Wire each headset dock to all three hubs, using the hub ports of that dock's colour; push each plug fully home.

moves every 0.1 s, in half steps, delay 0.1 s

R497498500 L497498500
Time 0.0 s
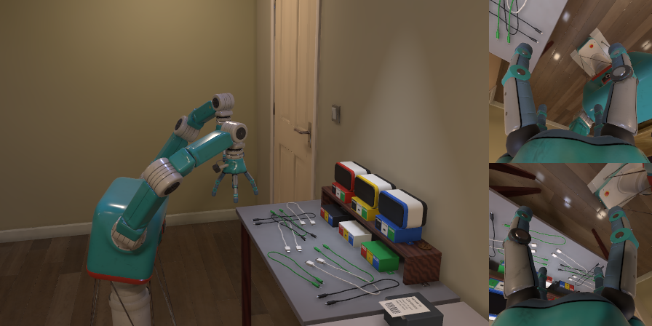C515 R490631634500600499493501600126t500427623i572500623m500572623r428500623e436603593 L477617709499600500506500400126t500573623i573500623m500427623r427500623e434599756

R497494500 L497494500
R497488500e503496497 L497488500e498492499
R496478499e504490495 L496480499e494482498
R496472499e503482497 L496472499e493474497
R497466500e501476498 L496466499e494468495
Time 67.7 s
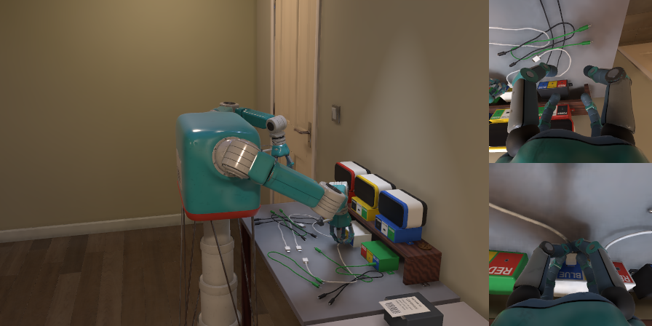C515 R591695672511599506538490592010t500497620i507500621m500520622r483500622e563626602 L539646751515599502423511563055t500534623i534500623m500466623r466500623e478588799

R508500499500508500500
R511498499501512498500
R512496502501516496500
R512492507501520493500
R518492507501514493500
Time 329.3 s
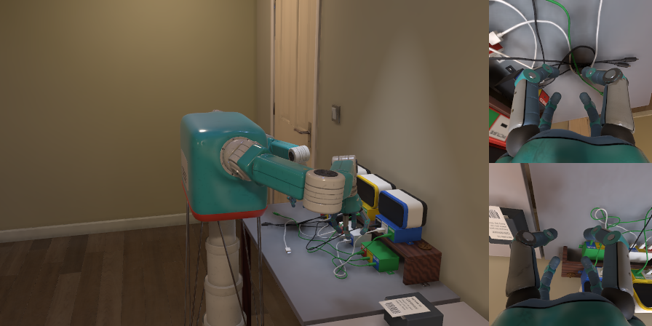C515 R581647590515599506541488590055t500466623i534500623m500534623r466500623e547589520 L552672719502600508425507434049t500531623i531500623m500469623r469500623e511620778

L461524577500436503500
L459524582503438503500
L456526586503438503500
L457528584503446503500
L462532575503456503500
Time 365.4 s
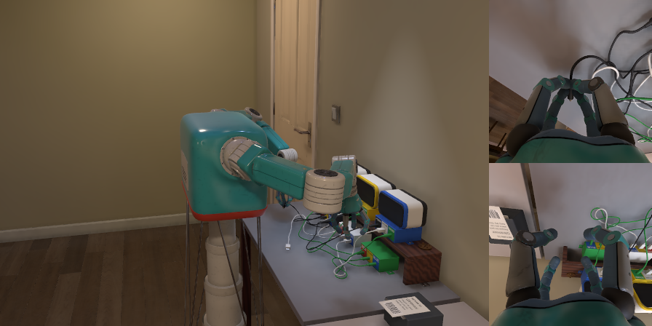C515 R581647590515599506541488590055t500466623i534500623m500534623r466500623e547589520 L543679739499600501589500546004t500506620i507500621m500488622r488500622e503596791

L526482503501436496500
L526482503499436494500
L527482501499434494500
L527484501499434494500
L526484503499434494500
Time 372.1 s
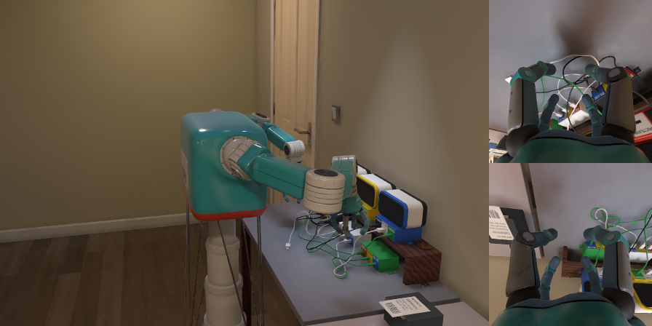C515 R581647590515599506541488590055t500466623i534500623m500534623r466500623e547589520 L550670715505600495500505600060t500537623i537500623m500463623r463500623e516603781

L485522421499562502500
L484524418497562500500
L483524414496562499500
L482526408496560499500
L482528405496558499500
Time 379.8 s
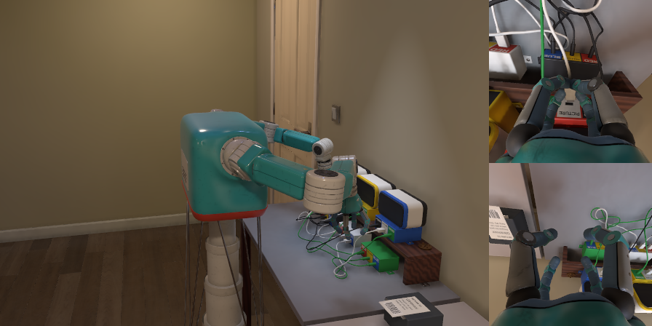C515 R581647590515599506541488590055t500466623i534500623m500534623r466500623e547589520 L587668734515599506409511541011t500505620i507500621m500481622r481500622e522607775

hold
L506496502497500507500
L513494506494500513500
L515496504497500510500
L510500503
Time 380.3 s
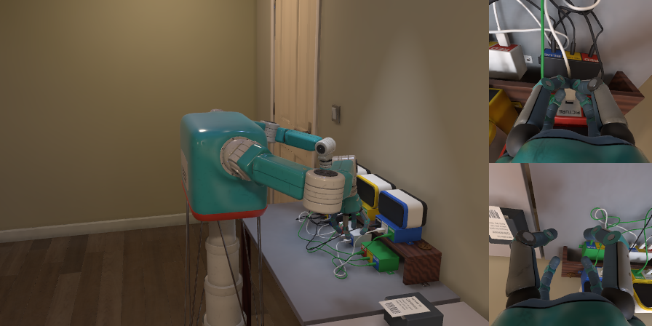C515 R581647590515599506541488590055t500466623i534500623m500534623r466500623e547589520 L589667735509600503409507541011t500505620i507500621m500481622r481500622e524606772

L504502501500502500500
L504500501
L505500497500506500500
L505500497501510498500
L504498501502516491500
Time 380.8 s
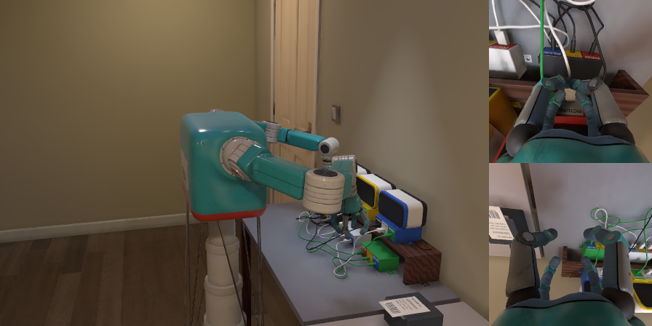C515 R581647590515599506541488590055t500466623i534500623m500534623r466500623e547589520 L590668735508600503410506543011t500505620i507500621m500481622r481500622e525606772

L505494507504518483500
L508492506505514481500
L513488506505506481500
L519486505
L525486507
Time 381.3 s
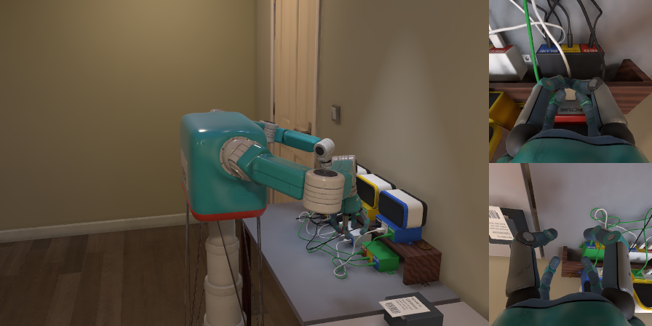C515 R581647590515599506541488590055t500466623i534500623m500534623r466500623e547589520 L591668736520598505416515553011t500506620i507500621m500482622r481500622e522607775

L525488507
L526490506
L526490506500500497500
L525488507499500502500
L519488505
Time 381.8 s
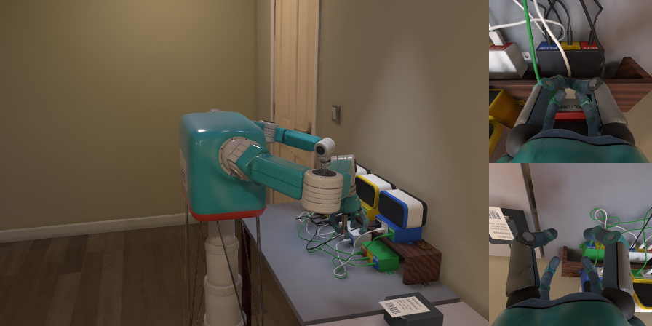C515 R580647590516599506541488590055t500466623i534500623m500534623r466500623e547589520 L591667736517598504416512553011t500506620i507500621m500482623r481500623e523606773

L513490503
hold
hold
hold
L510490503t500482486i472500476m500532476r532500476
L509490502t500499496i491500491m500516490r516500490
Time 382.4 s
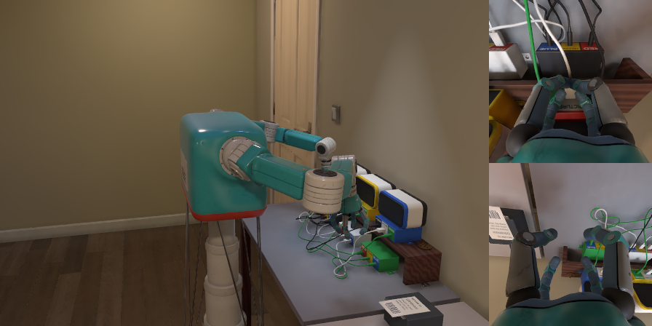C515 R581647590516599506541488590055t500466623i534500623m500534623r466500623e547589520 L591667736517598504416512553011t500506620i507500621m500482623r481500623e523606774

Lt500520502i516500501m500494499r494500499
L506490502t500524503i526500502m500485500r485500500
L504490501t500529504i529500504m500483501r483500501
L504490501500500500500t500515501i519500502m500483501r482500501
Lt500506501i507500501m500483501r483500501
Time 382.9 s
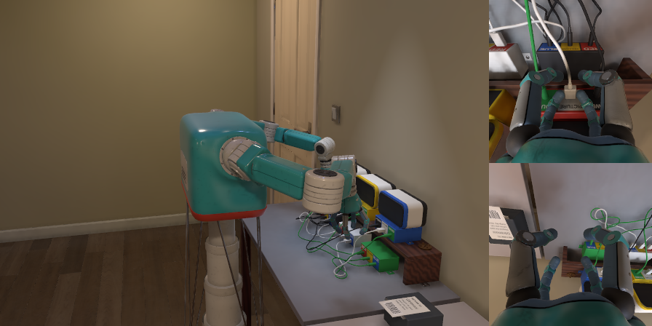C515 R581647590516599506541488590055t500466623i534500623m500534623r466500623e547589520 L591667736518598504416513553045t500532623i531500623m500474622r475500622e522606775

Lm500485500r484500500
L510492503t500499500i499500500m500485500r484500500
L510488503m500486501r485500501
L509478505r485500501
L504468501
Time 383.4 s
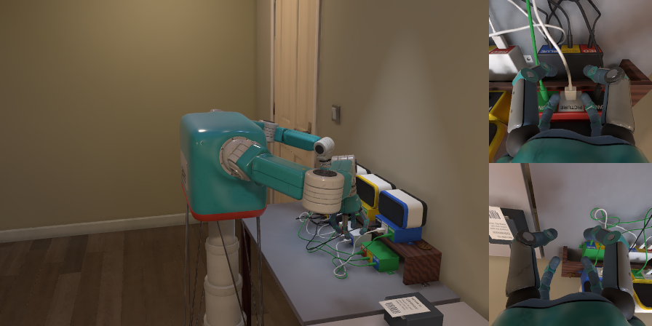C515 R581647590516599506541488590055t500466623i534500623m500534623r466500623e547589520 L590667735517598504416512553055t500534623i534500623m500465623r467500622e522606775

L487472497e493482512
L461484491r491500501e480488522
L430496484m500504500r503500501e470496527
L413496481499502502500m500509500r509500500
L406492480499506502500m500509500r510500500
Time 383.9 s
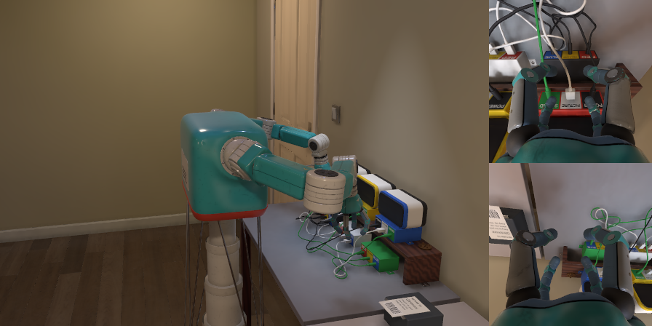C515 R581647591515599506541488590055t500466623i534500623m500534623r466500623e547589520 L579663733518598504416513553062t500534623i534500623m500458623r457500624e516603781

L403490486500508503500m500506500
L407480504500506503500r504500500
L413468525499506502500
L425458547499508502500
L440454562499508502500
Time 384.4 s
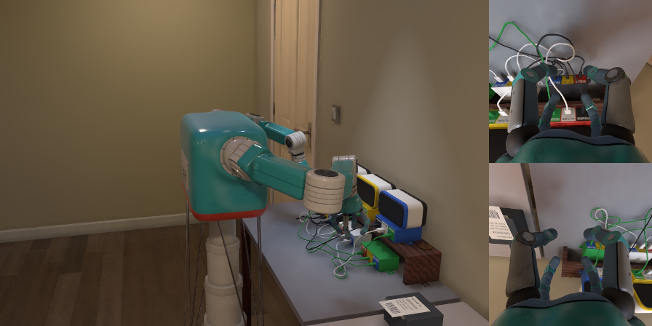C515 R581647590515599506541488590055t500466623i534500623m500534623r466500623e547589520 L555658734517598503420512558055t500534623i534500623m500466623r466500624e500597792

L454454563499506502500
L463458558499504502500
L469464547
L475474537500502503500
L488484521
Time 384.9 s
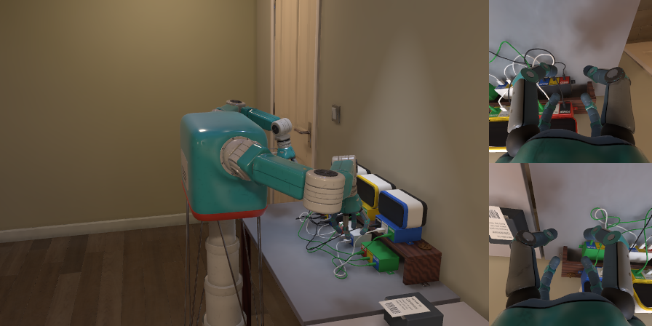C515 R581647590515599506541488590055t500466623i534500623m500534623r466500623e547589520 L544647750516599502422512561055t500534623i534500623m500466623r466500624e481583798

L497494507500500500500
hold
hold
hold
hold
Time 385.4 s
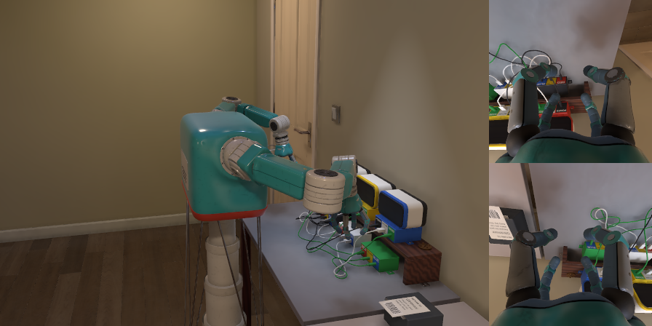C515 R581647590515599506541488590055t500466623i534500623m500534623r466500623e547589520 L543646751516599502422512562055t500534623i534500623m500466623r466500624e480583798

hold
hold
hold
hold
hold
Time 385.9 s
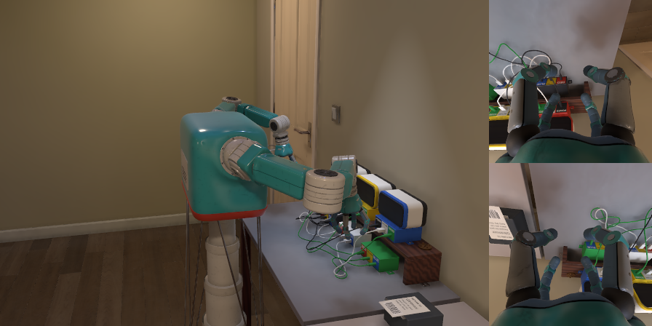C515 R581647590515599506541488590055t500466623i534500623m500534623r466500623e547589520 L543646751516599502422512562055t500534623i534500623m500466623r466500624e480583798

done
